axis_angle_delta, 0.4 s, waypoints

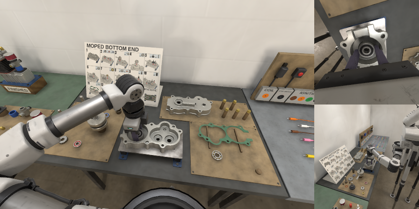R 560 124 906, 0 -1 -100, 100 -2 0, 45. Base. Camera 251 10 1388, 70 8 -71, 12 -99 0

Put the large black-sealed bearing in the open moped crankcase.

position: 0.0 0.0 -0.9; rotation: -0.14 0.02 -0.99 0.3; gripper: 3.6
base: 0.0 0.0 0.0
